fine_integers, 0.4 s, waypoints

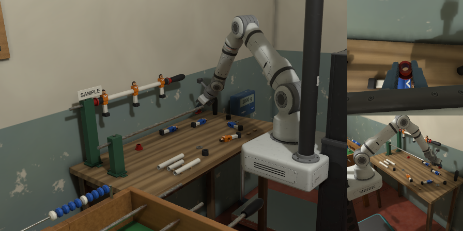R 732 -194 86, 68 -4 -73, 13 -98 17, 23. Base. Camera -644 1293 692, 69 -65 -30, -70 -71 -5
73222,-19367,8582,28121,2841,10945,2286,0,0,0

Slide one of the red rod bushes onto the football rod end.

69025,-18358,13068,25938,7365,7183,1698,-5,0,1
